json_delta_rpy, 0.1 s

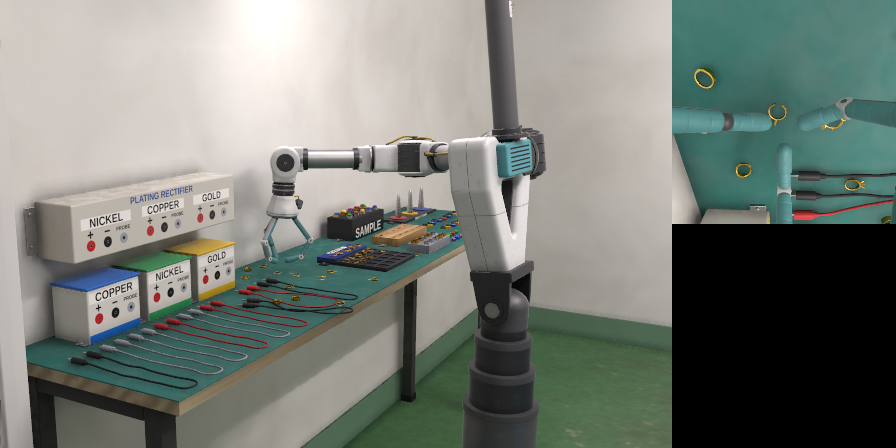R 670 -79 13, 3 6 -100, -91 42 0, 26, tips 0 -20 168, 17 10 168, -17 10 168. Base. Camera -594 1526 542, 55 -81 -19, -83 -56 0

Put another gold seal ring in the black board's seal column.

{"arm": {"position": {"x": 8.9, "y": 16.6, "z": -0.4}, "rotation": {"roll": 0.3, "pitch": 0.5, "yaw": -5.9}}}
